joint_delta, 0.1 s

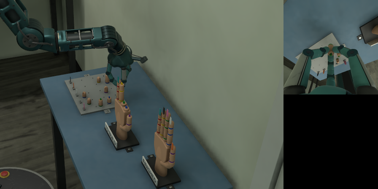R joints -27 21 72 27 -62 135, 483 252 105, 0 0 -100, -42 -91 0, 11, tips 0 -13 151, 12 7 152, -13 7 152. Torso joints 811. Base. Camera 905 -1133 1088, -19 79 -58, 96 27 5

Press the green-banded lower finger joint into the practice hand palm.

R514501601487401537512t500527482i466480470m535480469 B500500500
